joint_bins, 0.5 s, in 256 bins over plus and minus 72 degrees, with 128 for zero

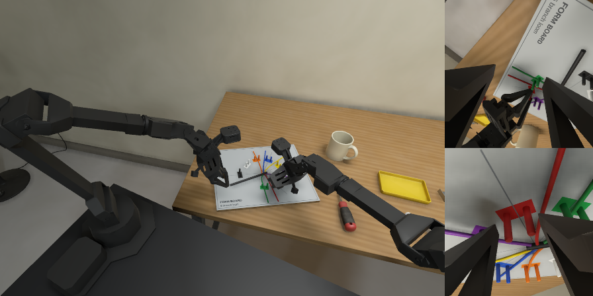R joints 56 59 40 0 53 1, 436 96 836, 26 39 -88, -83 56 0, 34. L joints 39 -17 135 25 39 -25, 277 226 949, 17 -47 -86, 75 63 -20, 40. Camera -133 36 1511, 65 31 -69, 44 -90 0

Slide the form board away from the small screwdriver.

128 122 135 128 126 129 142 128 128 128 128 128 128 153
